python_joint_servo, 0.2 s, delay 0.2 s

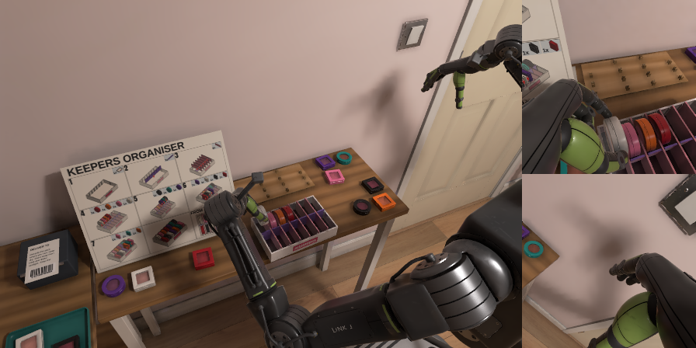R joints 72 65 -33 114 -107 102 -144, 450 -332 1078, 0 0 -100, 100 0 0, 96, tips 15 -12 123, 21 106 124, 4 106 125, -13 107 122, -28 104 102. L joints 30 37 1 92 69 -90 17, 508 283 885, -18 -57 -80, -98 14 13, 31, tips 15 -15 125, 15 -76 125, 7 -45 62, -10 -43 56, -22 -42 51. Torso joints 354. Base. Camera -24 613 1621, 61 -39 -69, -54 -84 -1
right.servo_j([1.251, 1.128, -0.572, 1.985, -1.873, 1.784, -2.511])
right.gripper.move(0.096)
right.move_thumb(0.015, -0.012, 0.123)
right.move_index(0.021, 0.106, 0.124)
right.move_middle(0.004, 0.106, 0.125)
right.move_ring(-0.013, 0.107, 0.122)
right.move_little(-0.028, 0.104, 0.102)
left.servo_j([0.525, 0.648, 0.017, 1.610, 1.210, -1.572, 0.290])
left.gripper.move(0.031)
left.move_thumb(0.015, -0.015, 0.125)
left.move_index(0.015, -0.076, 0.125)
left.move_middle(0.007, -0.045, 0.062)
left.move_ring(-0.010, -0.043, 0.056)
left.move_little(-0.022, -0.042, 0.051)
torso.move(0.354)
base.move(0.000, 0.000, 0.000)

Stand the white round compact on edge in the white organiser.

left.servo_j([0.517, 0.646, 0.017, 1.610, 1.207, -1.563, 0.281])
left.gripper.move(0.015)
left.move_thumb(0.014, -0.027, 0.123)
left.move_index(0.016, -0.064, 0.124)
left.move_middle(0.007, -0.045, 0.063)
left.move_little(-0.021, -0.042, 0.051)
